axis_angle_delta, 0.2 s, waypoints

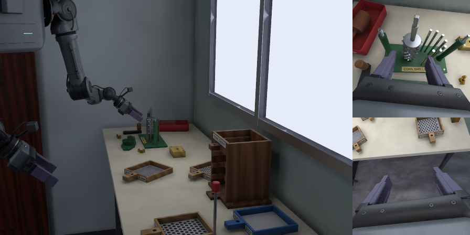R 503 -147 991, 39 63 -67, 85 -52 0, 94. L 26 717 933, 53 57 -63, 71 -70 -4, 67. Base. Camera 1436 -737 1408, -61 76 -23, 78 62 0

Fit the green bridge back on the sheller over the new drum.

right position: 0.0 0.0 0.0
left position: -1.3 -2.1 -0.7; rotation: -0.57 0.81 -0.12 8.6
base: 0.0 0.0 0.0
